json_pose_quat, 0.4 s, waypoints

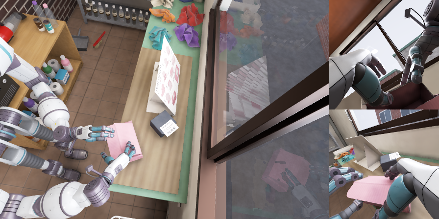R 549 11 955, -38 63 -67, 85 52 1, 119, tips 21 -13 152, 30 129 154, 7 131 154. L 500 65 986, 95 15 -28, -27 -5 -96, 60, tips 22 -17 154, 30 -97 154, 6 -98 154. Base. Camera 730 -200 1949, 3 44 -90, 98 16 11
{"right": {"position": [0.549, 0.011, 0.955], "rotation": [0.351, -0.447, -0.798, -0.200], "gripper": 0.119, "thumb": [0.021, -0.013, 0.152], "index": [0.030, 0.129, 0.154], "middle": [0.007, 0.131, 0.154]}, "left": {"position": [0.500, 0.065, 0.986], "rotation": [0.455, -0.611, 0.515, -0.393], "gripper": 0.060, "thumb": [0.022, -0.017, 0.154], "index": [0.030, -0.097, 0.154], "middle": [0.006, -0.098, 0.154]}, "base": [0.000, 0.000, 0.000]}

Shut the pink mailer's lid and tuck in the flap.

{"right": {"position": [0.547, 0.009, 0.950], "rotation": [0.355, -0.450, -0.796, -0.193], "gripper": 0.118, "index": [0.030, 0.128, 0.154], "middle": [0.003, 0.123, 0.156]}, "left": {"position": [0.501, 0.065, 0.996], "rotation": [0.455, -0.610, 0.515, -0.394], "gripper": 0.057, "thumb": [0.022, -0.020, 0.154]}}
